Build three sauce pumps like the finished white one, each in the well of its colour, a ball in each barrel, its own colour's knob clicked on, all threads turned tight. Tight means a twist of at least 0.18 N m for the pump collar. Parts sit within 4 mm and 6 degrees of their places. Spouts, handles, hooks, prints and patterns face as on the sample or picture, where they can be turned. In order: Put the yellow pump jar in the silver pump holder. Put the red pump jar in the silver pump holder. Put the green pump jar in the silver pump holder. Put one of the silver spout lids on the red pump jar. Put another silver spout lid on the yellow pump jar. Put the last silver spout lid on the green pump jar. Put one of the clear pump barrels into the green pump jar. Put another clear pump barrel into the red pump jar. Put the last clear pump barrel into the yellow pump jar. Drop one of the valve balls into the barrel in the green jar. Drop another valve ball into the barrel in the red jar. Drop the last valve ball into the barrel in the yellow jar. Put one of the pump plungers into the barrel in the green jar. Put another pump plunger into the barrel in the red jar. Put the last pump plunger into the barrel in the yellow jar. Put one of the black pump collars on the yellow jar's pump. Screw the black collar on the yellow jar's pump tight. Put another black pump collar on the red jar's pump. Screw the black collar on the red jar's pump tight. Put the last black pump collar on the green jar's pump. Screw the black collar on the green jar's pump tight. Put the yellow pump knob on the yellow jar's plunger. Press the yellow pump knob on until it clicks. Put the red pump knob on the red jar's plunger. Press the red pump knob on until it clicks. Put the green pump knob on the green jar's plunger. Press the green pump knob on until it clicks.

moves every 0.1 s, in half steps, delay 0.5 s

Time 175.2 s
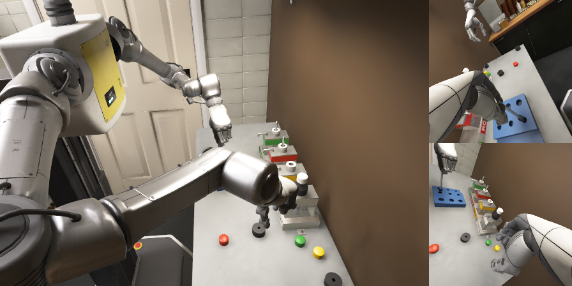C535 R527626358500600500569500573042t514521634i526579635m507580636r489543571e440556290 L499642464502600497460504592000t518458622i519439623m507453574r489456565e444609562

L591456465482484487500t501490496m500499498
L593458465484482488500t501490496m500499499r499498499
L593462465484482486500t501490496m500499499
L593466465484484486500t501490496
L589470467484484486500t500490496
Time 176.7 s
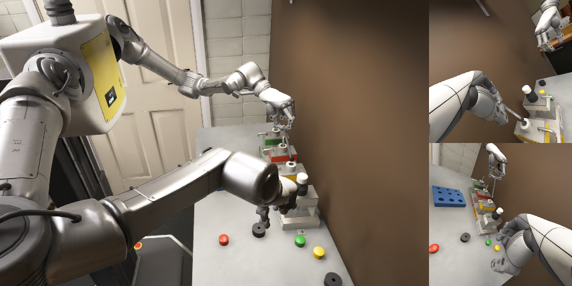C535 R527626358500600500569500573042t514521634i526579635m507580636r489543571e440556289 L553620442527591470439540568000t518458622i519439623m507451568r488453560e466613534

L502518502t500490496
L498510504500500502500t500490496
L494506506t500490496
L494502506t500490496
L494500506t500490496
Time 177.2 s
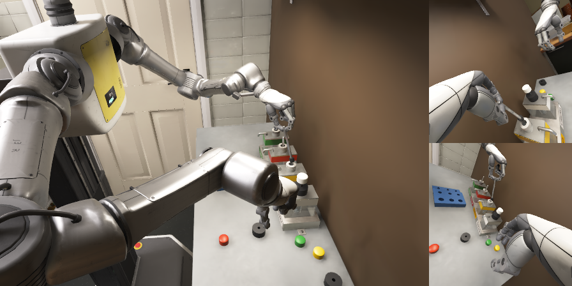C535 R527626357500600500569500573042t514521634i526579635m507580636r489543571e440556289 L553622442527592470439540568000t518458622i519439623m507451568r488453560e466614534

L494498506t500490496
L496498504500502502500t500490496
L498496500504500504500t500490496
L504494494510500508500t500490496
L510492486516500512500t500490496
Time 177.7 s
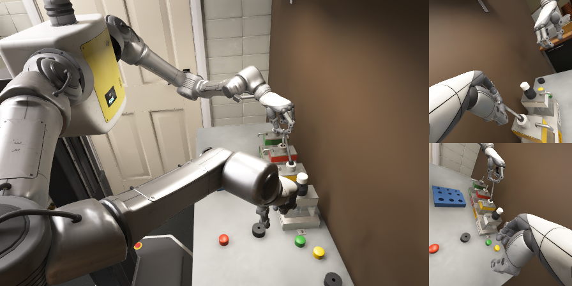C535 R527626358500600500569500573042t514521634i526579635m507580636r489543571e440556289 L553624443526592470438539568000t518458622i519439623m507451568r488453560e465614534

L517492481517500517500t500490496
L519494479519500519500t500490496
L519496479519500517500t500490496
L519498481520500515500t500490496
L515502482516500512500t500489496
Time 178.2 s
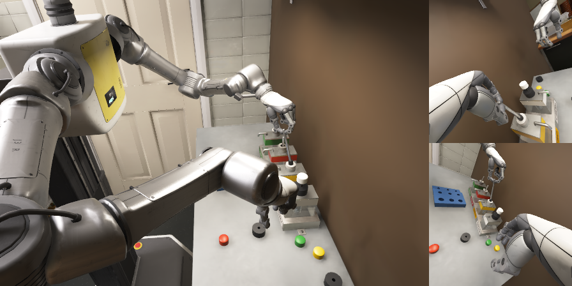C535 R527626358500600500569500573042t514521634i526579635m507580636r489543571e440556289 L554624442521595476436532570000t518458622i519439623m507451568r488453560e470610533

L510502486512500510500t500489496
L504502494506500506500t500490496
Lt500489496
Lt500490496
Lt500489497
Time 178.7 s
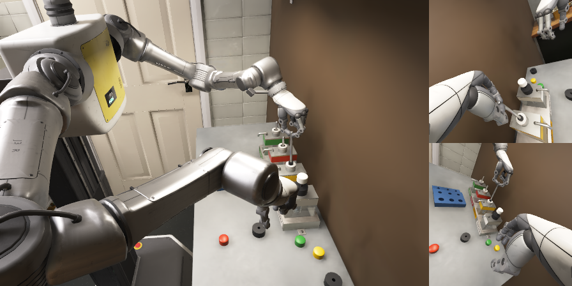C535 R527626358500600500569500573042t514521634i526579635m507580636r489543571e440556289 L558624437506599492433510574000t518458621i519439623m507451568r488453560e483600523

L500504502t500489496
L500520500500500500500t500489496
L500538500502500502500t500489496
L498556502t500490496
L498566502t500490496
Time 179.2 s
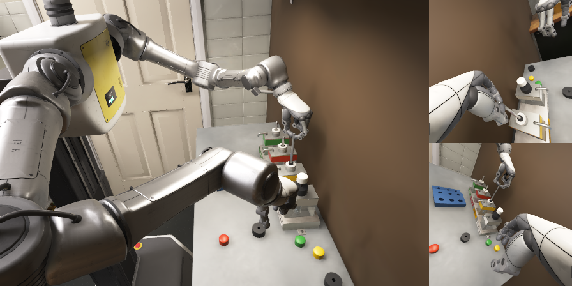C535 R527626358500600500569500573042t514521634i526579635m507580636r489543571e440556289 L559624436503600495433506574000t518458622i519439623m507451568r488453560e485598521

L496572504t500489496i502510495
L496570504t500489497
L496562504t500489497
L498550502t500489497
L498532502t500489496
